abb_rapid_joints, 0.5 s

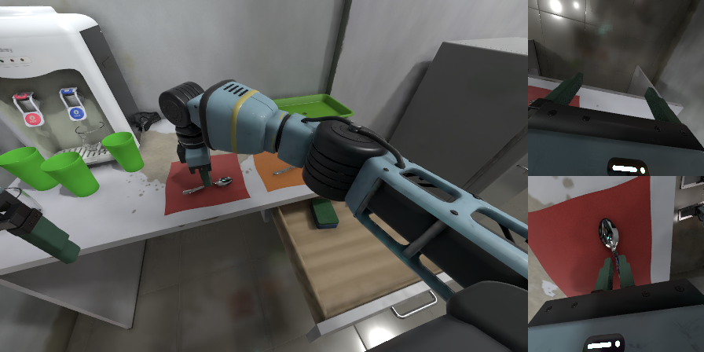R joints 125 -4 -81 46 82 -95 -38, 643 16 156, 0 0 -100, -100 3 0, 12. L joints 143 56 -81 123 110 -103 70, 420 242 282, 0 0 -100, 0 100 0, 110. Torso joints 239. Base. Head -17 43. Camera 243 -24 515, 70 -22 -68, -29 -96 0
T_ROB_R: MoveAbsJ [124.9,-4.1,-80.8,46.3,81.9,-95.2,-38.5], vmax, fine, tool0;
T_ROB_R: g_MoveTo 12.0;
T_ROB_L: MoveAbsJ [142.9,56.0,-80.8,123.3,110.1,-103.4,70.4], vmax, fine, tool0;
T_ROB_L: g_MoveTo 110.0;
Set_torso [239.0];
Set_base [0.0,0.0,0.0];
Set_head [-17.1,43.1];

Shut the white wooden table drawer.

T_ROB_R: MoveAbsJ [123.9,10.9,-78.0,70.9,83.2,-99.7,-29.1], vmax, fine, tool0;
T_ROB_R: g_MoveTo 0.5;
Set_base [-0.2,-0.2,0.0];
Set_head [-17.2,43.1];
